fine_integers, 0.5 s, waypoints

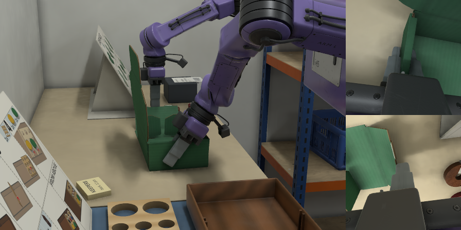R 547 -325 71, 1 -1 -100, 15 -99 1, 0. L 514 38 30, 57 9 -81, 15 -99 0, 13. Base. Camera 546 1136 484, -4 -95 -30, -100 4 0
54726,-32459,7105,31240,2412,106,0,51360,3809,2974,-29370,-2271,-9412,1328,0,0,0

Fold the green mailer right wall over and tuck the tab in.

55128,-34447,5974,31323,2499,26,0,51352,3820,2351,-29311,-2263,-9633,0,2,0,-4
